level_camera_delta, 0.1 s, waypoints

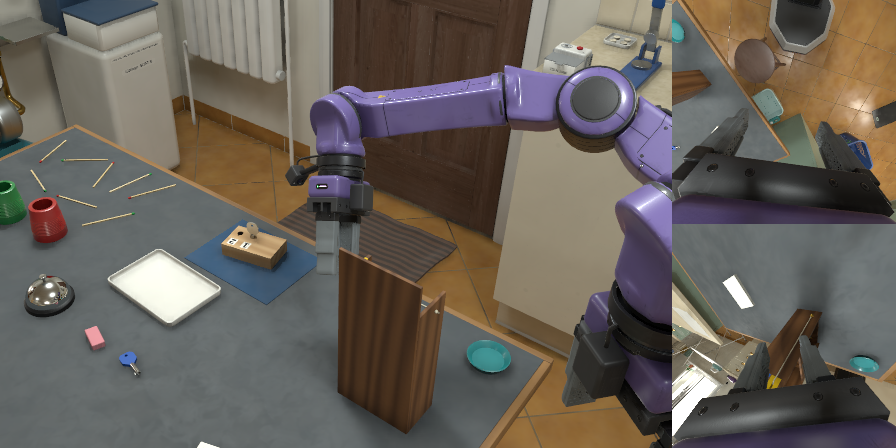R 5 642 778, -3 78 -62, 51 55 66, 43. L 223 475 359, 0 100 0, 22 0 -98, 94. Camera 1672, 0 59 81, 100 -1 0

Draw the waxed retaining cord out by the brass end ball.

R507563498495500502491 L500500499
